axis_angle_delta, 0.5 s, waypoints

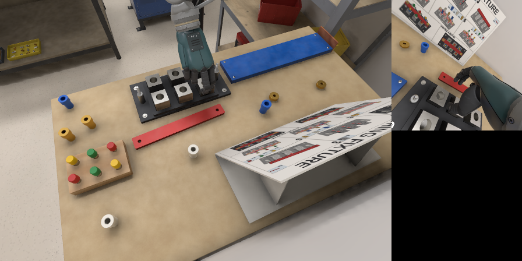R 562 -216 943, -2 0 -100, 100 0 -2, 55, tips 15 12 124, 24 82 125, 7 82 125, -10 40 65, -21 38 58. Base. Camera 920 -376 1386, -43 17 -89, 37 93 0

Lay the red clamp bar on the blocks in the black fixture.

position: 6.5 -8.4 -1.3; rotation: -0.05 -0.38 0.92 2.5; gripper: 5.5; thumb: 0.0 0.0 0.0; index: -0.1 0.0 0.0; middle: 0.0 0.0 0.0; ring: 0.0 0.0 0.0; little: 0.0 0.1 0.1
base: 0.0 0.0 0.0
